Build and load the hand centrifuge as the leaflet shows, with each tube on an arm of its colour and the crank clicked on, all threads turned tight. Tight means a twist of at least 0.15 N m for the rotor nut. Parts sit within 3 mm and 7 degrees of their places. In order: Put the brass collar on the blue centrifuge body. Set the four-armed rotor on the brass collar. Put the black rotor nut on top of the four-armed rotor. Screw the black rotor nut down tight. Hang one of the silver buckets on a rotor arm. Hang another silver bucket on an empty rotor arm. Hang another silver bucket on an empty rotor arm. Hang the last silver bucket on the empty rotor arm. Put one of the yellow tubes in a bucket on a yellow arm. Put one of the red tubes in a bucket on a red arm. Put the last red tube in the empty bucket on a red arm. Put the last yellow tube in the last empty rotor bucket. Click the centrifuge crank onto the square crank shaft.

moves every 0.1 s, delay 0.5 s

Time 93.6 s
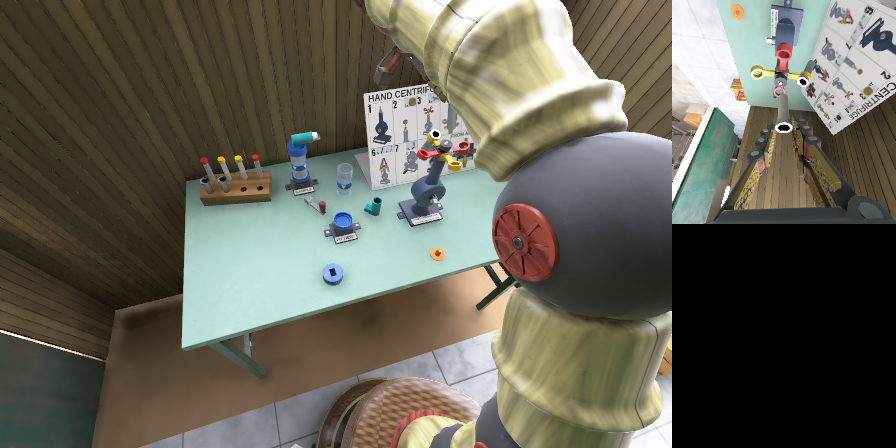C554 R562582392568570522463507593025e539536274

hold
R501500499
hold
R501499499
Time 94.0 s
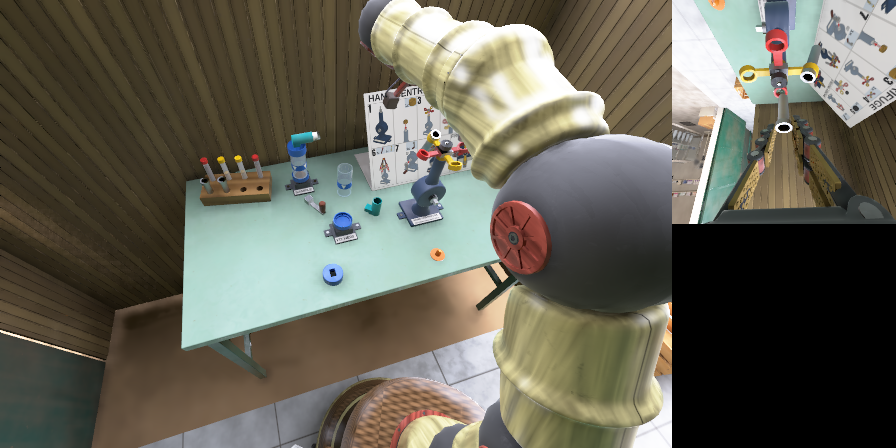C554 R570591392574564520473500596025e540538275

hold
hold
R504503498
R507508497
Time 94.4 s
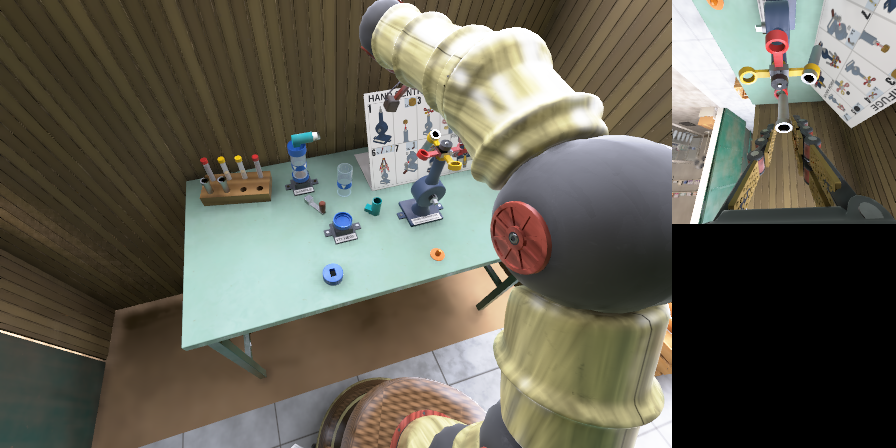C554 R570592393574564520473500596025e540538276

R508511497500501499500
R507513499
R508520501500500500500
R511527502500499500500
R511527501500498500500
R509523501
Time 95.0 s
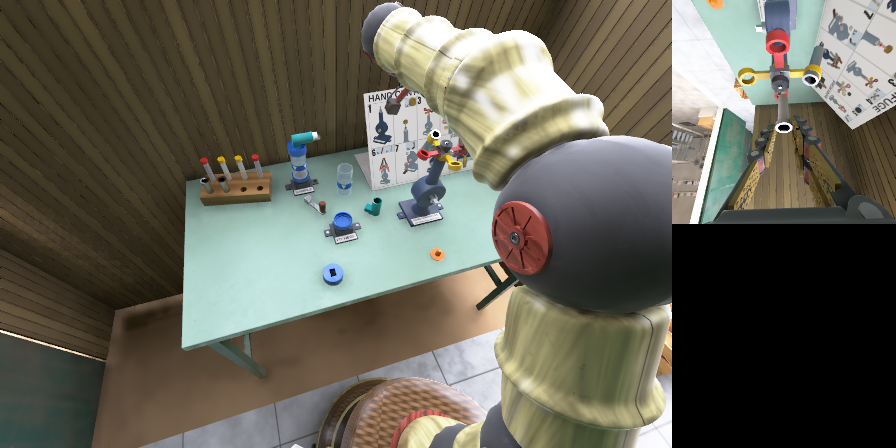C554 R571595392574564520473500596025e541538276

R506516500
R505509500500499500500
R503503500
hold
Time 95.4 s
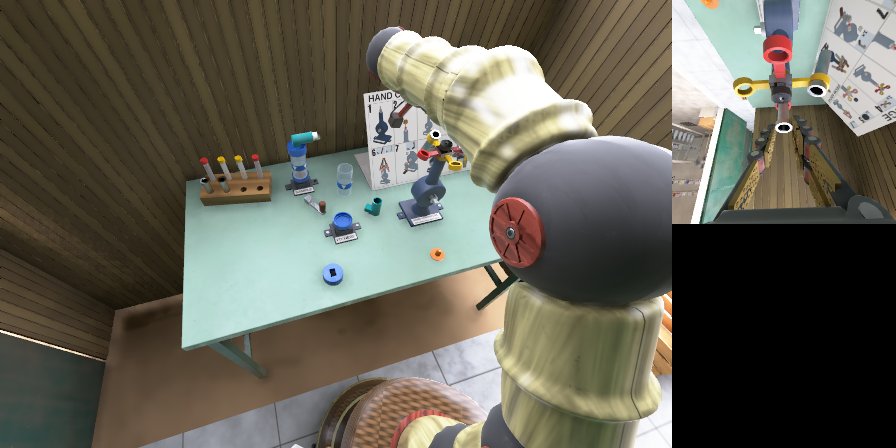C554 R575604393574564520474501597025e541539277

hold
hold
hold
hold
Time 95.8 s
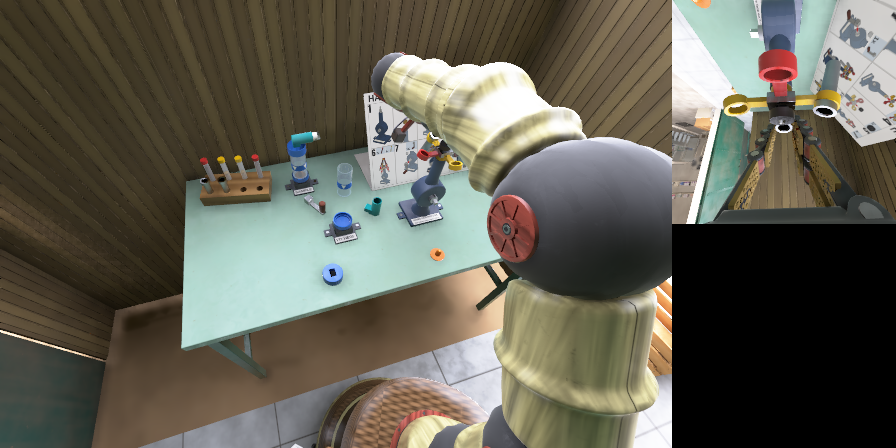C554 R577612394574564521472501596025e542540279

R501499499500500500512
hold
hold
hold
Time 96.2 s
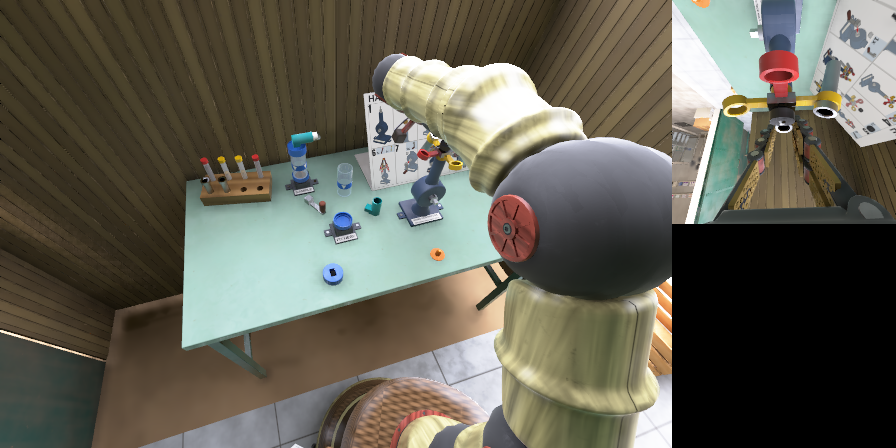C554 R577612394574564521472501596025e542540279

hold
hold
hold
hold
hold
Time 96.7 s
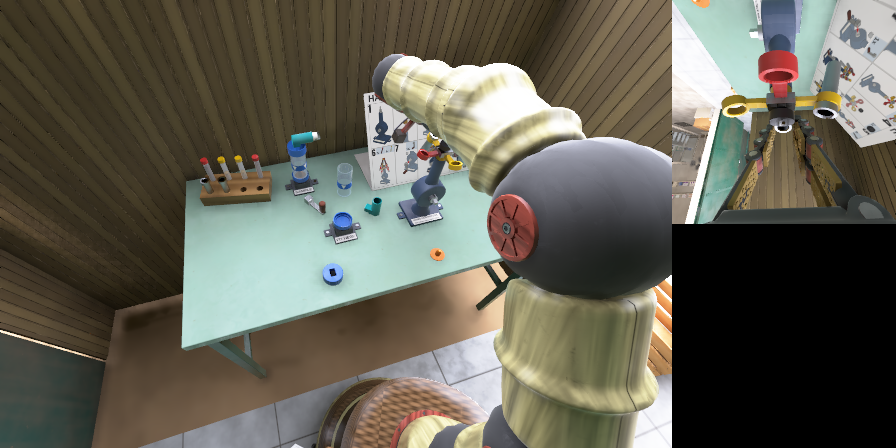C554 R577612394574564521472501596032e542540279

R494489496
R485480495499499501500
R473474494498496502500
R462477494496492504500
